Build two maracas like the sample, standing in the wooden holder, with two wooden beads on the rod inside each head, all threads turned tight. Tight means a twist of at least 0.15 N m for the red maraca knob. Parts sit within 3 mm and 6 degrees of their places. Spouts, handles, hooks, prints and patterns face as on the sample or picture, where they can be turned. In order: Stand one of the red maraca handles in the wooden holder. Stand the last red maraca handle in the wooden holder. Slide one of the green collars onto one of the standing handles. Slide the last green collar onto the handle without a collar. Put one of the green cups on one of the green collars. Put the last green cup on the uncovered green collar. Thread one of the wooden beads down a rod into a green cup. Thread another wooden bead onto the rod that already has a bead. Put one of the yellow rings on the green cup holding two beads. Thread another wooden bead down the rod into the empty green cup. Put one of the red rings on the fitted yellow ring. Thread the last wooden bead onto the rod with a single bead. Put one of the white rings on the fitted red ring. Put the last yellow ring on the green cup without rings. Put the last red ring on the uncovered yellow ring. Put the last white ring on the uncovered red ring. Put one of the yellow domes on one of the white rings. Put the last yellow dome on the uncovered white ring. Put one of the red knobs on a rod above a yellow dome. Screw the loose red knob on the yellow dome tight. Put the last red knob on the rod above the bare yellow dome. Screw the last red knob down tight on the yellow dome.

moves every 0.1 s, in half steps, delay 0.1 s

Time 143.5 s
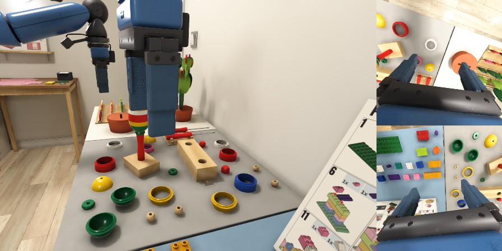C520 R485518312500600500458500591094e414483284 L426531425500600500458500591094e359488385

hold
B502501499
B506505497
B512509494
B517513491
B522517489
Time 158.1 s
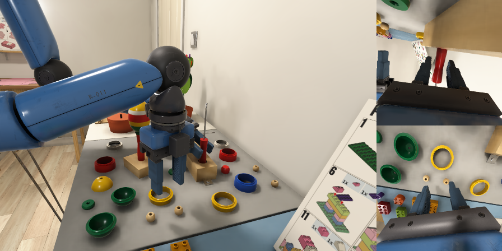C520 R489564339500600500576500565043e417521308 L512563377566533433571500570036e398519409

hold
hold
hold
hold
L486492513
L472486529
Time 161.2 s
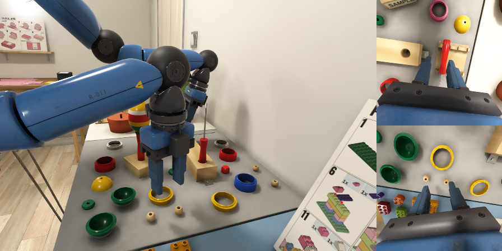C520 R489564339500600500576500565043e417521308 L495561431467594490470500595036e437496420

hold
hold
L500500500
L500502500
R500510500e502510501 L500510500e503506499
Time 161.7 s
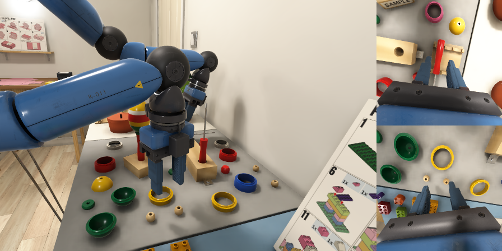C520 R489564339500600500576500565043e417521308 L494561434465593488468500595036e438495422

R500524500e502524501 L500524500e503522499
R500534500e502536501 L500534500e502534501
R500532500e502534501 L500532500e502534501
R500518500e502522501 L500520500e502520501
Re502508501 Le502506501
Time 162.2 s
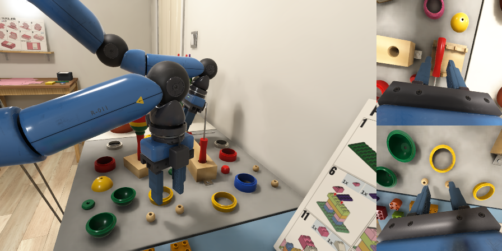C520 R489570339500600500576500565043e417527308 L494568434465593488468500595036e438501422

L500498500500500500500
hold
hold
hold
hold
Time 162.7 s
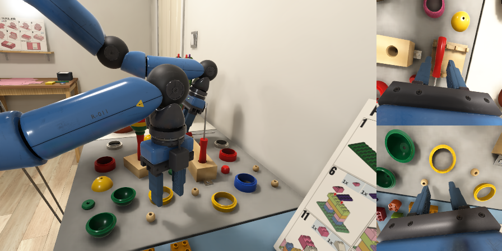C520 R489571339500600500576500565043e417528308 L494568434465593488468500595036e438501422

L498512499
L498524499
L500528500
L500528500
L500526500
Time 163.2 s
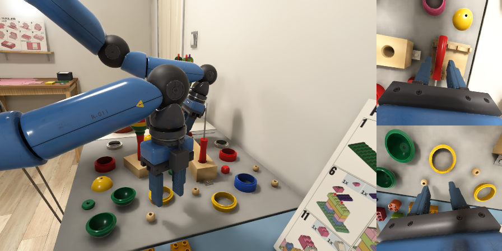C520 R489571339500600500576500565043e417528308 L494573434465593488468500595036e439500422

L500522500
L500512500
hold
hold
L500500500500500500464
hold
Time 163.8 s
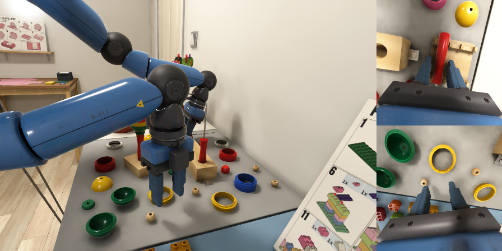C520 R489571339500600500576500565043e417528308 L494577434465593488468500595036e441498423

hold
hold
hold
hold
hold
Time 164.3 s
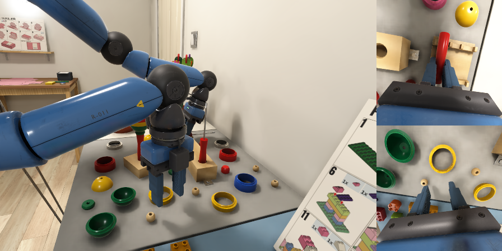C520 R489571339500600500576500565043e417528308 L494577434465593488468500595018e441498423

hold
R500496500 L500496500
R500486500e502488501 L500486500e498490499
R500472500e500472500 L498470499e500472500
R498458499e500460500 L500456500e500460500
R498450499e502458501 L498448499e496462499
R498448499e503458502 L498446499e496464499
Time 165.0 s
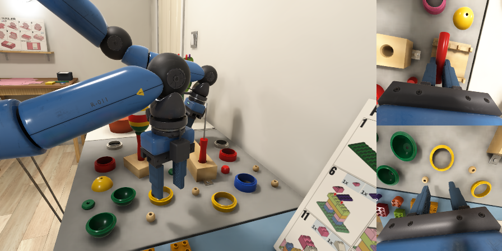C520 R489565339500600500576500565043e417523308 L495571434465593488468500595018e441493423

R500454500e502458501 L498454499e498460499
R500460500e500458500 L500462500e502456501
R500460500e500458500 L500460500e502458501
R500460500e500460500 L500458500e500460500
R499460502e502460501 L500460500e500460500
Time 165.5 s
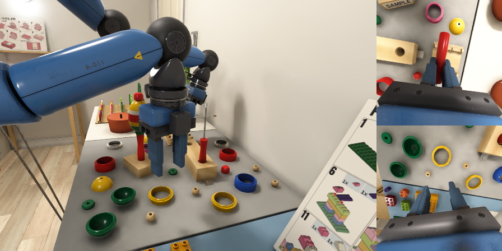C520 R489552339500600500576500565043e417511308 L494559434465593488468500595018e440482422

R497460501e500460500 L497462501e502460501
R498462499e500460500 L499462502e502458501
R500470500e498460499 L500468500e504454501
R500484500e498470499 L500482500e506464502
hold
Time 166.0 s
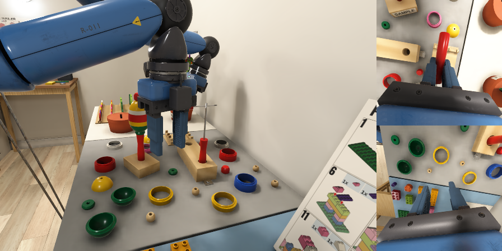C520 R489542339500600500576500565043e417500308 L494548434465593488468500595018e441470423

hold
hold
hold
hold
R500508514502504501500 L505498486503502492500
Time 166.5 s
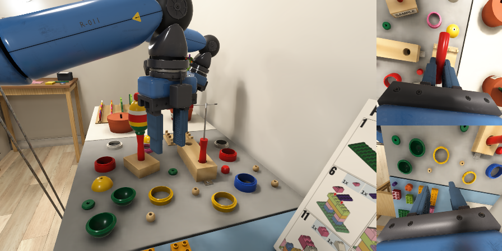C520 R489541339500600500576500565043e417499308 L494548434465593488468500595018e441469423

R499520533505508503500 L508498474505506482500
R499532550512520508500 L508500471509512472500
R498540562518532513500 L505500475510514465500
R499544568524540514500 L506500477509516460500
R499544572530544513500 L509500477509516455500
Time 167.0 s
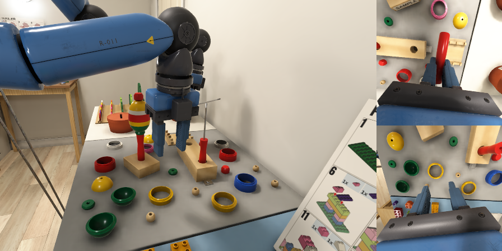C520 R489550352494599511587500549043e421498310 L496548428487599497477500597018e428482416

R499546572531546512500 L509498477509516455500
R499546572532546510500 L507498476508518454500
R500546570533546506500 L506500477505518455500
R499546568532544503500 L506500477503518453500
R498548562527536499500 L509498477503516453500
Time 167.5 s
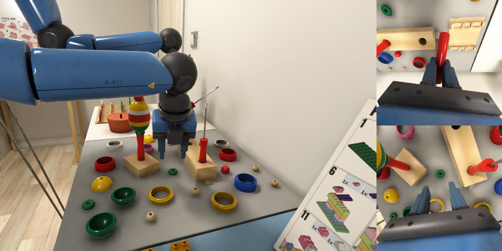C520 R489563372496591541600500508043e421498311 L498548421530595502494500600018e404494410

R498548555520528499500 L509500477500516454500
R500546534513516499500 L509500477498518454500
R501538513 L508500479498518454500
R501522503 L508502479496516456500
R500508500 L507502476495516455500
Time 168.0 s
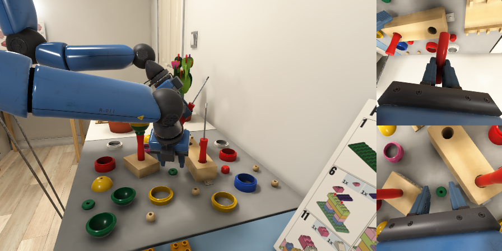C520 R489575381504585553600501491043e422498312 L500548415567574493511500599018e384499408

L506502477494516457500
L506502480493514461500
L506504480492512465500
L508508479493512471500
L507516483496508481500
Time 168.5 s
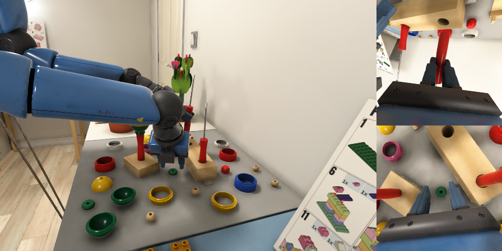C520 R489575381505585553600500491043e422498312 L502549409587544479524500597018e376499407

L504522491
L501520496499502497500
hold
hold
hold
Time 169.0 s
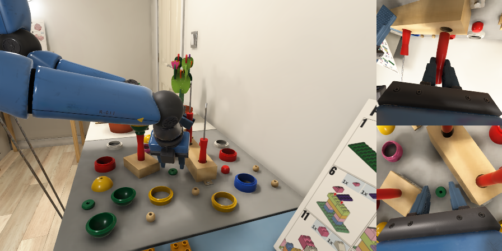C520 R489575381505585553600500491043e422498312 L503553407589538476526500596018e379499407

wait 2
L501500498
L503500499
L503504499
L502508501
L500508500
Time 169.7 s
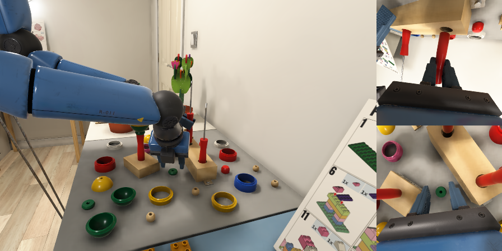C520 R489575381505585553600500491043e422498312 L503554407589538476526500596018e379499407

L500508500
L500510500
L500508500
hold
hold
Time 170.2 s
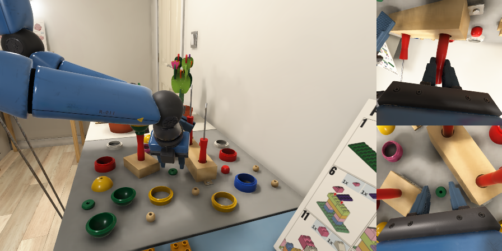C520 R489575381505585553600500491043e422498312 L503556407589538476526500596018e381499407

L500500500
hold
R500500500 L500502500
R500508500 L500514500
R500518500 L500526500
R502520501 L500528500
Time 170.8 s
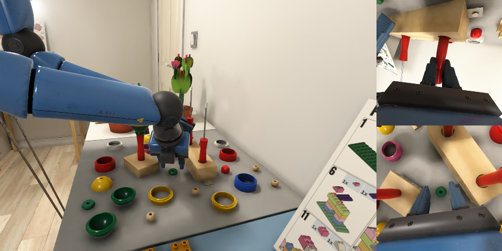C520 R489576381505585553600500491043e422498312 L503558407589538476526500596018e381499408

R502516501 L500522500
R500510500 L500512500
hold
hold
R498498499500500500460 L498500499500500500518
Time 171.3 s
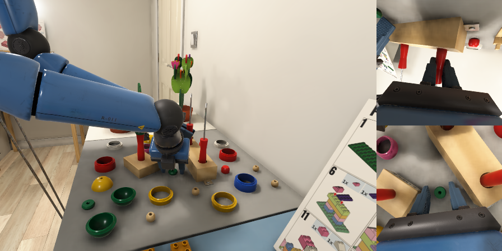C520 R489580381505585553600500491043e424497313 L503563407589538476526500596018e384499408

R498500499500500500460
R500500500500500500460
hold
R500500500500500500473
hold
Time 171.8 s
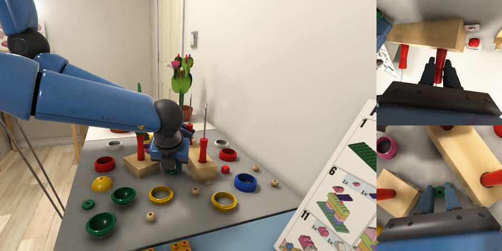C520 R489579381505585553600500491026e424497313 L503563407589538476526500596029e384499408

hold
hold
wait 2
R500478500 L482492505
R500454500 L463484508
R502430501 L458484512501498506500
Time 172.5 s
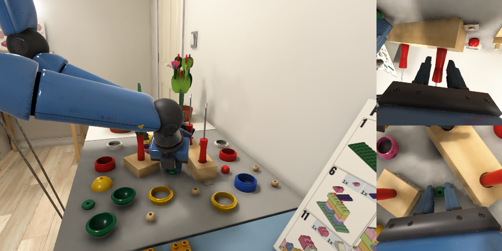C520 R489578381505585553600500491026e423498312 L502562407589538476527500596036e382499408

R504412501 L464488514502494511507
R507414500 L475496512505492518500
R512426501 L482502512505492525500
R516428501 L486504513507490529500
R520420502 L484508516508486535500
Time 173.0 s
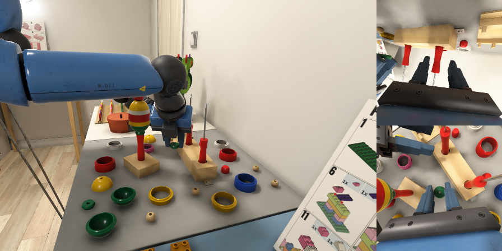C520 R491557381505585553600500491026e419498310 L493560411584551481522500598043e372499406

R523412502 L482510519505486538500
R526406501 L482508519504486537500
R532406500 L483508517504486532500
R539414500 L484508516503488527500
R546428500 L485508514501492520500
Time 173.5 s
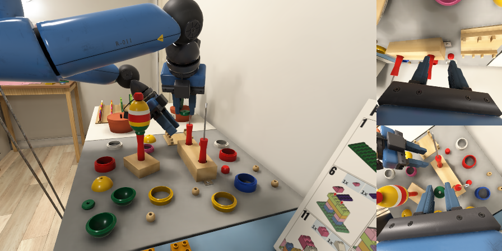C520 R498532381505585553600500491026e426497313 L488562415565576494509500600043e374499406

R550456501 L493504510500496510500
R549486503 L498502503
R533508501
R514520500
R503516499
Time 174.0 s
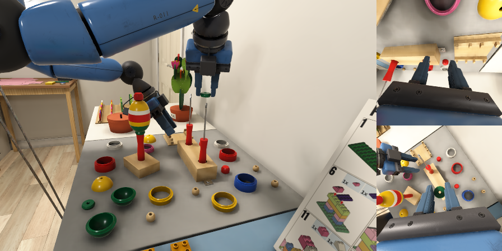C520 R510523382504585553600501491026e437493317 L487564417558582497505500600043e375499406

hold
hold
hold
hold
R500504500
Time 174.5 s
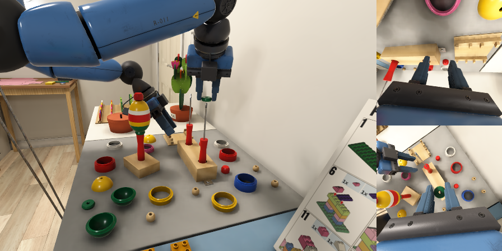C520 R510525381505585553600500491026e437494317 L486564417558581497505500600043e375499406

R500508500
R498510499
R498508499
R500508500
R500510500
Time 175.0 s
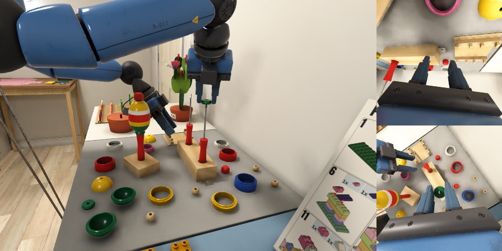C520 R510527381505585553600500491026e437494317 L486564417558581497505500600043e375499406

hold
hold
hold
R500520500
R500542500
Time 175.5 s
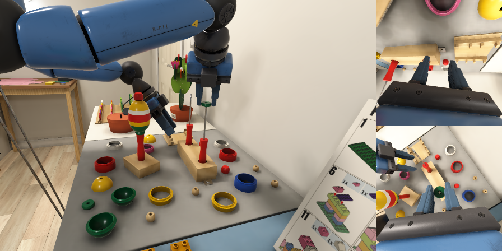C520 R510528381505585553600500491026e436494317 L486564417558581497505500600043e375499406

R498558499
R500564500
R500566500
R500564500
R500550500
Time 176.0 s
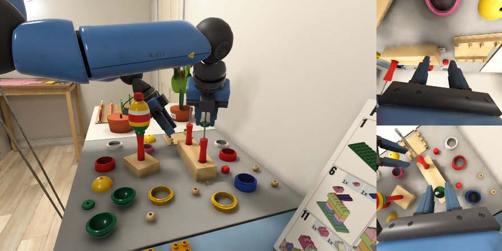C520 R510544382504585553600500491026e435494316 L486564417558581497505500600043e375499406

R500530500500500500512
R498514499
hold
R500500500
hold
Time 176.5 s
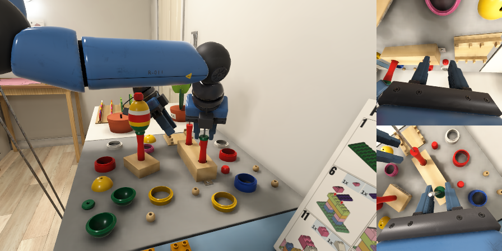C520 R510552381504585553600500491028e435494317 L486564417558581497505500600043e375499406

hold
hold
hold
R498478499 L480498494500504500500
R498456499 L459498486501510503500
R500440500 L435498474501512503500
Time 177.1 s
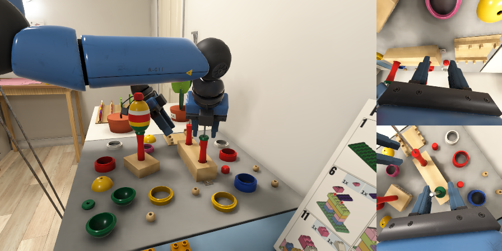C520 R510549381504585553600500491038e435494317 L484564416557582495508500600043e374499406

R499440497 L417496462501514503500
R499464484 L410496450502514508500
R498496464500500500533 L416496442501510513500
R500528444503500499500 L425500433503506517500
R501550428 L429502427504504522500
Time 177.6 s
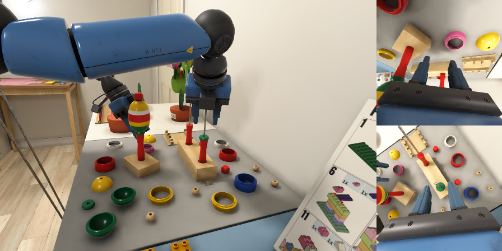C520 R510540376505585553600500491038e434495315 L461563404550586491518500598043e355497405

R500562420504500501500 L435500421503500527500
R499564417 L442500416504496529500
R500564420503500499500 L448504410506492533500
R499560424504500498500 L455506408505490538500
R500548437 L463508406503488541500
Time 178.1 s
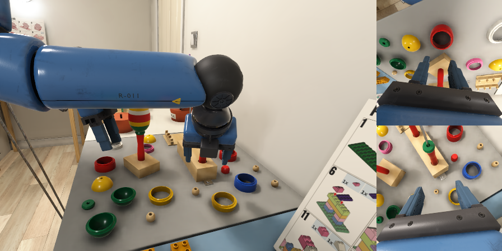C520 R510557354505582556600500491071e429497308 L444563381525597497515499599043e355497414

R501534457 L470508406504486544500
R500518478 L479510408502484546500
L487512413500484546500
L500516420498484545500
L511518425499484543500
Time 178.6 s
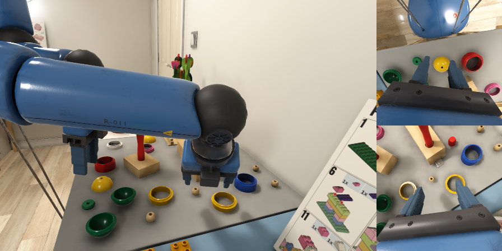C520 R510564346505582557600500491071e429497306 L438567357485599501502500600043e379499404

L521520434497486539500
L524524448497490532500
L516528470497494518500
L505528489498498506500
L498520499
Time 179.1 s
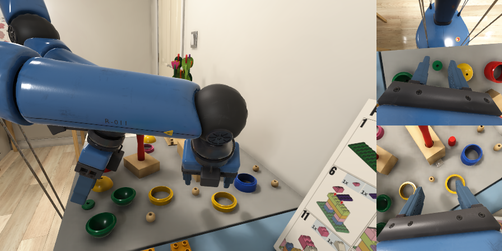C520 R510564346505582557600500491071e429497306 L442574343458591497492500600043e404492387

hold
hold
hold
R501500498502500501500
hold
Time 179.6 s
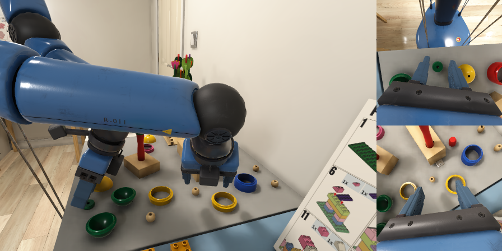C520 R510564346505582557600500491071e429497306 L442575343458591497492500600043e405492386

L500504500
L498512499
L498518499
L498520499
L498514499
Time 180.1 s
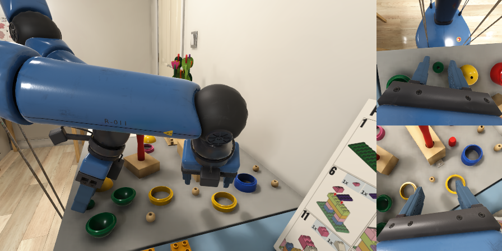C520 R510564346505582557600500491071e429497306 L442578343458591497492500600043e406491386

L501506498
hold
hold
L500500500500498500460
L500500500500498500460
L499500502500500500460
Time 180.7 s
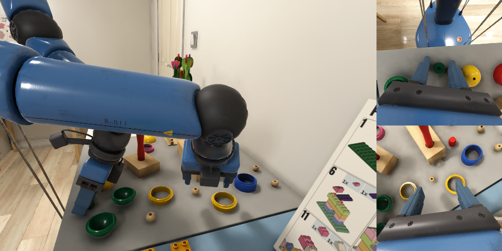C520 R510564346505582557600500491071e429497306 L442580343458591496492500600043e407491385

hold
L500500500500500500468
hold
hold
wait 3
L500480500
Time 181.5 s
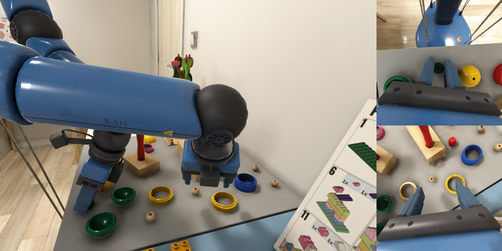C520 R510564346505582557600500491071e429497306 L442580343458591496492500600026e407491385

L504460501
L520448509500496500500
R496498499 L539440517500488500500
R483500493 L554432523502474501500
R466502486 L564430527501460503500
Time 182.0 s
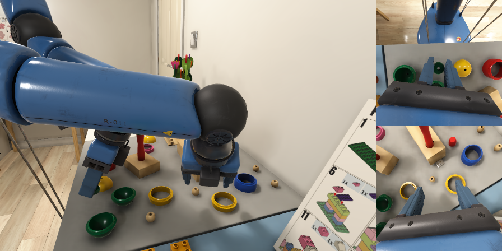C520 R509564346505582557600500491071e429497306 L446569345459591494487500599026e405492388

R440504478 L570430529500450500500
R420504471 L570430529500446500500
R411502467498500499500 L569430531500444500500
R407502465494500501500 L568430532500444500500
R407504465483500503500 L566434538500444500500
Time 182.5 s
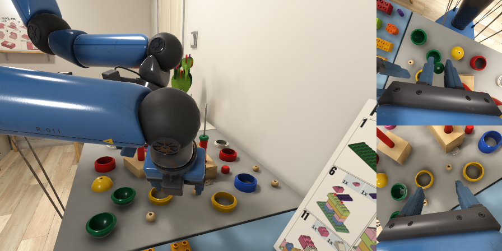C520 R492564339505582557600500491071e411499304 L466549353465591476443500582026e411491394

R409506466472500502500 L567438547500444500500
R409506466466500503500 L564442554500444500500
R411508467466500503500 L560446561500444500500
R423512471472500502500 L554452569500444500500
R440518478482500502500 L550460576502444501500
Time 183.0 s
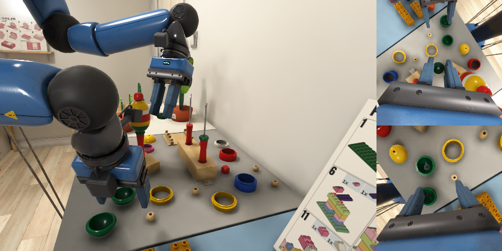C520 R467566330503594535600500491071e386497302 L484532366483591461409500541026e415490401

R465526488489500502500 L544468584502444501500
R488530496 L538474589501446498500
R500520500 L534480594501450498500
L532484595500456500500
R500500500 L527492587500470500500
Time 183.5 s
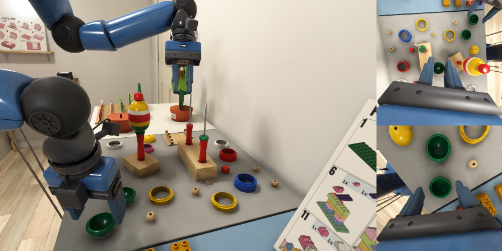C520 R458572327502597525600500491071e381495299 L495524390504591458400500490026e415490409

L521500571502484501500
L512510542
L506520516501498498500
L502514504
hold
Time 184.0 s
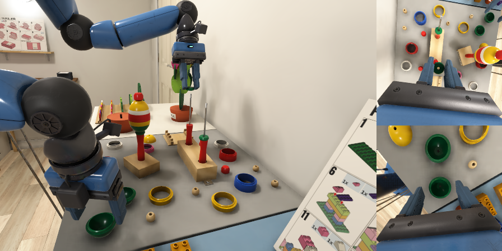C520 R458572327502597525600500491071e381495299 L501525406511591459403500475026e418488415

hold
hold
L501500498
L505500496
L507502497
L504506498
